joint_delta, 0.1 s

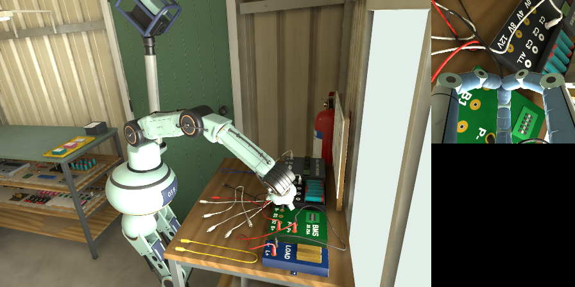R joints 23 63 49 40 84 -46, 611 -94 79, -2 67 -74, 98 14 11, 0, tips 0 -12 133, 7 3 132, -4 4 132. Torso joints 299. Base. Camera 714 -1019 711, -33 86 -39, 94 32 -9

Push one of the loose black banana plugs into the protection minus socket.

R475453561425417526499t500508495i492497495m507494495 B500500500
